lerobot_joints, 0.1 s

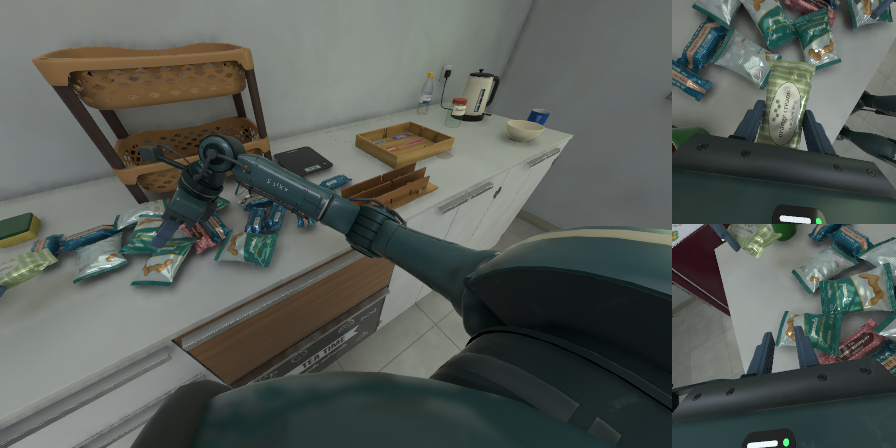R joints 62 7 -46 76 -103 75 -26, 542 97 1037, 7 75 -66, 98 -19 -10, 29. L joints 74 62 -60 82 -76 81 -47, 545 329 1048, 25 -49 -84, -90 -43 -1, 52. Torso joints 412. Base. Head -30 42. Camera 102 -42 1347, 64 -37 -67, -50 -87 0
{"right_j1.pos": 62.2, "right_j2.pos": 7.1, "right_j3.pos": -46.5, "right_j4.pos": 75.9, "right_j5.pos": -103.2, "right_j6.pos": 75.1, "right_j7.pos": -25.8, "right_grip.pos": 26, "left_j1.pos": 73.7, "left_j2.pos": 61.8, "left_j3.pos": -59.8, "left_j4.pos": 81.6, "left_j5.pos": -76.4, "left_j6.pos": 81.0, "left_j7.pos": -46.9, "left_grip.pos": 48, "t1.pos": 412.3, "forward.pos": 0.0, "left.pos": 0.0, "turn_left.pos": 0.0, "pan.pos": -30.0, "tilt.pos": 42.0}

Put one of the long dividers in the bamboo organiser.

{"right_j1.pos": 65.5, "right_j2.pos": 2.8, "right_j3.pos": -49.5, "right_j4.pos": 70.0, "right_j5.pos": -106.5, "right_j6.pos": 74.3, "right_j7.pos": -25.0, "right_grip.pos": 26, "left_j1.pos": 74.5, "left_j2.pos": 67.3, "left_j3.pos": -58.8, "left_j4.pos": 87.4, "left_j5.pos": -78.8, "left_j6.pos": 77.4, "left_j7.pos": -33.4, "left_grip.pos": 46, "t1.pos": 412.3, "forward.pos": -0.1, "left.pos": 0.1, "turn_left.pos": 0.0, "pan.pos": -30.0, "tilt.pos": 42.0}
